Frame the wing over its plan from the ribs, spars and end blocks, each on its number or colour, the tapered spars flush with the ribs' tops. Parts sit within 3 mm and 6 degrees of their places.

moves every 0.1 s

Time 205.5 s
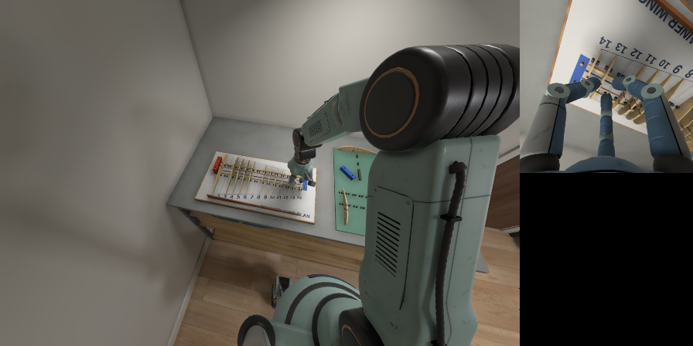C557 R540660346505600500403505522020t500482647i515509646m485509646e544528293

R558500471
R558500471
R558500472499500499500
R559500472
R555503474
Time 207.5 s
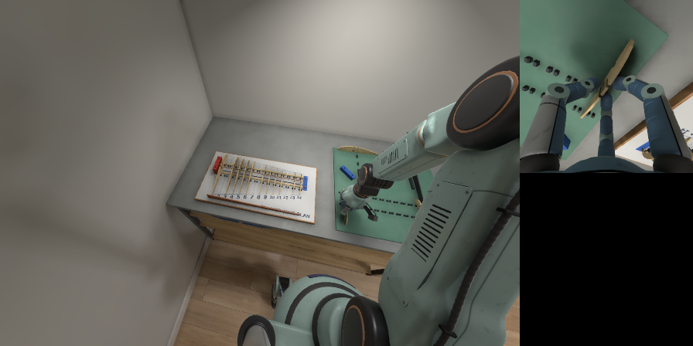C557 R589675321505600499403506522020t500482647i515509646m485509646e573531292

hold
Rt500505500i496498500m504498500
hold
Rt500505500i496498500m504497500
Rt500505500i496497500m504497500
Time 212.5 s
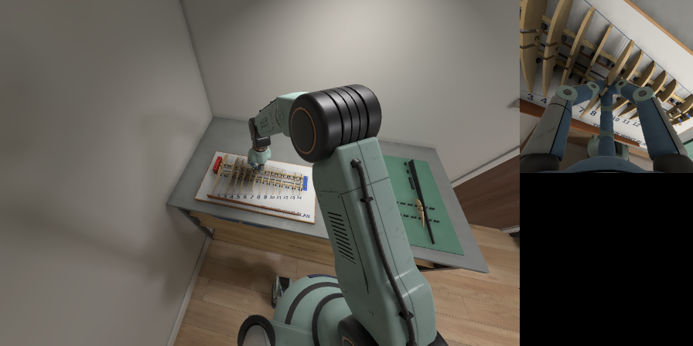C557 R496665366495600501598505478000t500490647i506504645m494504645e523546304

R500500500t500519489m508486492
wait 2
R500507500501499500500
R500513499
R500513499
R500510500
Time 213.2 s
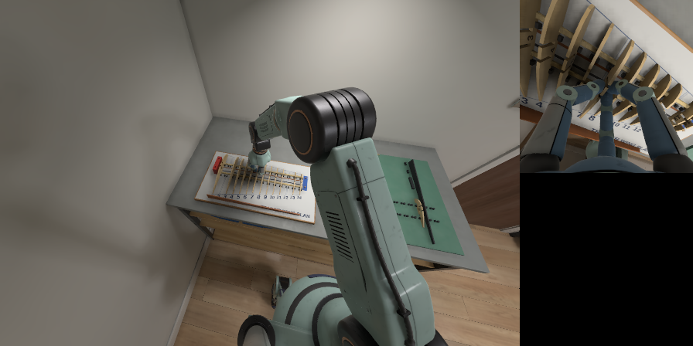C557 R496669366495600502598505479000t500490647i506504645m494504646e523548305

R500508500
R500507500
R500505500
R500504500
hold
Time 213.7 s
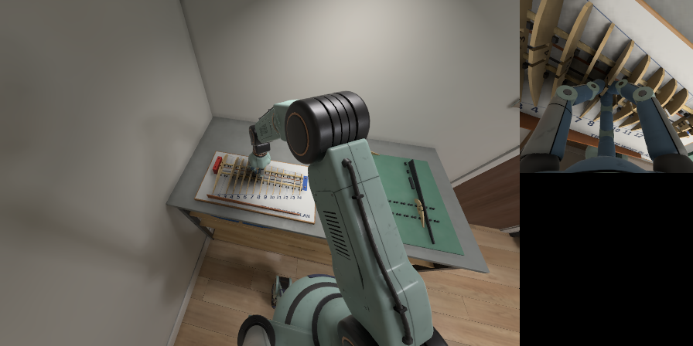C557 R496672366495600502598505479000t500490647i506504645m494504646e522550307

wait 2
Rt500510495i496494497m505494497
Rt500499500i499500500m501500500
Rt500498500i502501500m498501500
R500501500t500496500i504502500m496502500
hold
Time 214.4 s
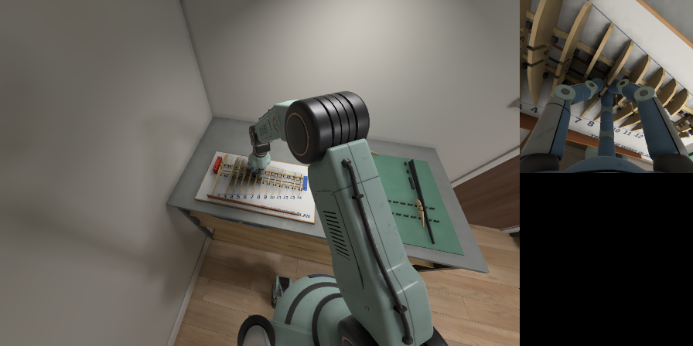C557 R496673366495600502598505479006t500487647i508506646m492505646e522550307

Rm497501500
Ri502501500m497501500
Ri502501500
Ri502501501
Ri502500501m498501501
hold
Ri501500500
hold
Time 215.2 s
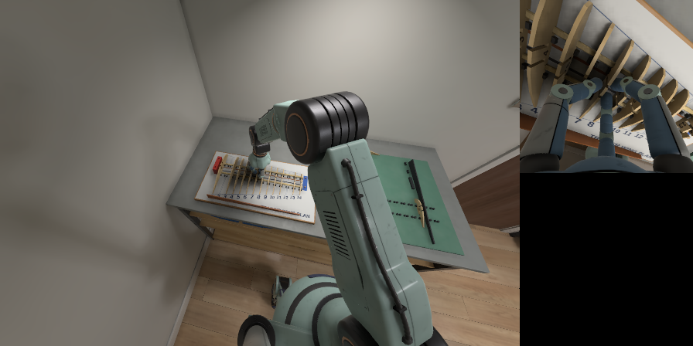C557 R496673366495600502598505479014t500485647i513507646m487508647e522550307

R500494500
R500484500
R505476501500498500500
R515474504500495499500
R530478510500489498500t500497499i503502500m497501499
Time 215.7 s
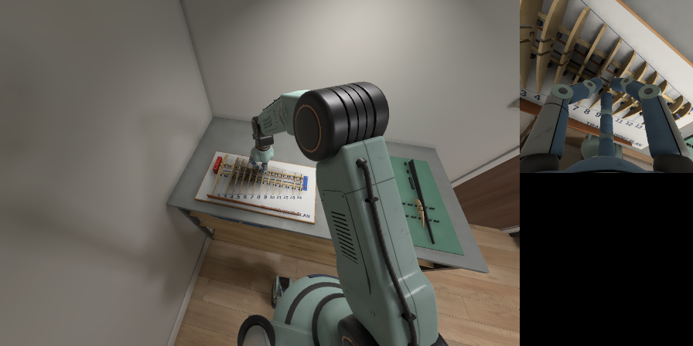C557 R501662368496600502599504485014t500485647i513507646m487508647e525544304

R547489515499483497500m497501499
R558497518499479496500t500498500m498501500
R562500519500478496500
R561500519501478496500
R562500519501478496500
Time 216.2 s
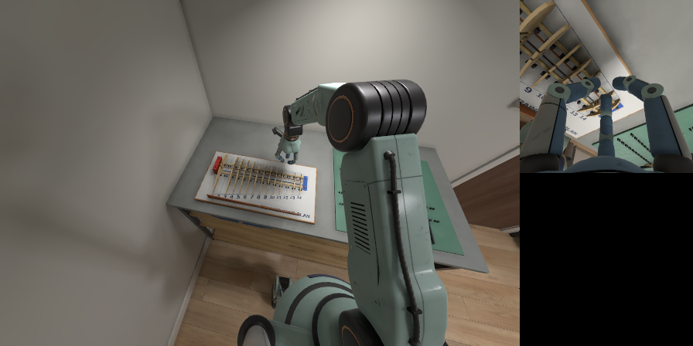C557 R533661377502600502597497524020t500482647i516509646m484509647e539545307

R562500519501478496500
R561500519501478496500
R562500519502477496500
R562500519503477496500
R561500519503478496500
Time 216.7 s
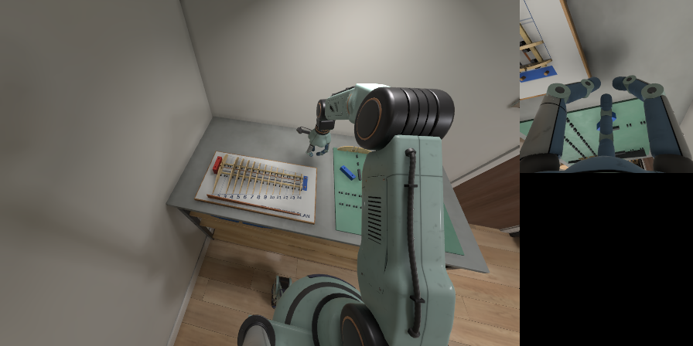C557 R567660387507600507578490562020t500482647i516509646m484509647e555549311

R562500519503478496500
R561500519503478497500
R561500518503478497500
R563501518504477497500
R563501519504477498500
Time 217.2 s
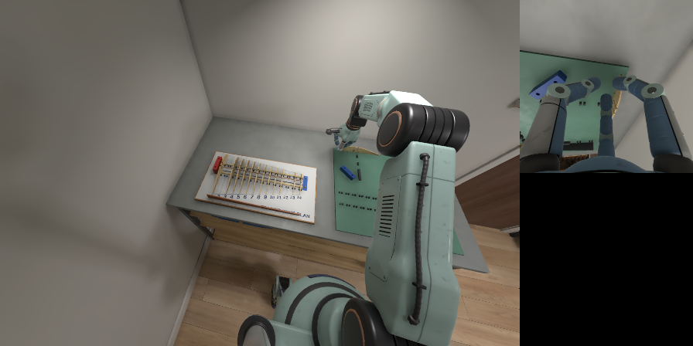C557 R601661397508599515545483587020t500482647i516509646m484509647e571559313

R560501518504478498500
R555503517504480498500
R543507514504484498500
R528512509503490499500
R514511505502495499500
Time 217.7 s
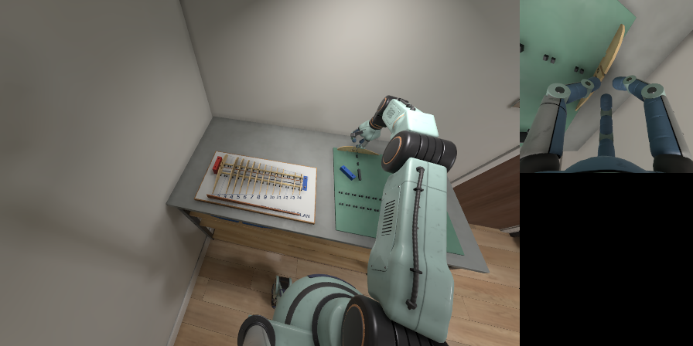C557 R624664404504598522519478596020t500482647i516509646m484509647e586579314

hold
R501501500
R500500500500500500500
hold
hold
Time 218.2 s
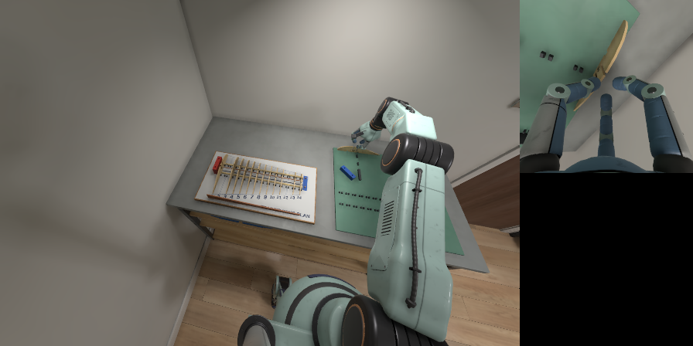C557 R625665404504597522517477596020t500482647i516509646m484509647e587581314

R500507500
R500515500
R500519501
R500516501
R500509500
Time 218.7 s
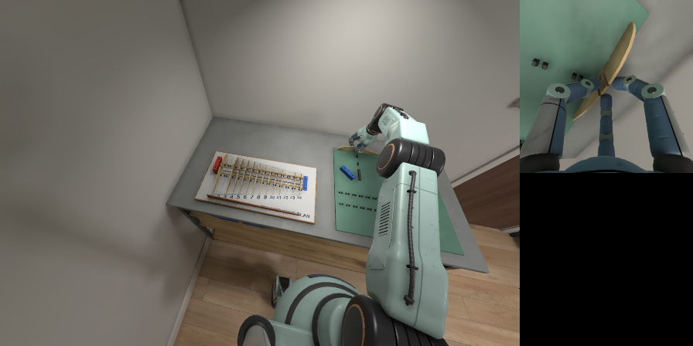C557 R625672404504597522517477596020t500482647i516509646m484509647e587586315

hold
hold
Rt500506500i496498500m504498500
hold
Rt500506500i496497500m505498500
Rt500506500i496497500m505497500
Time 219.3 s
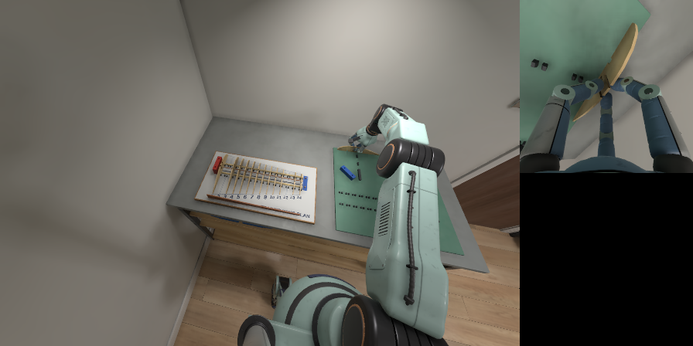C557 R625673404505597522517477596011t500488647i513507647m488507647e587586315

Rt500506500i496497500m505497500
Rt500501499i495497500m505497500
Rt500504498i498498499m502498499
Rt500509495i492494494m508494494
Rt500516492i486491490m514490490
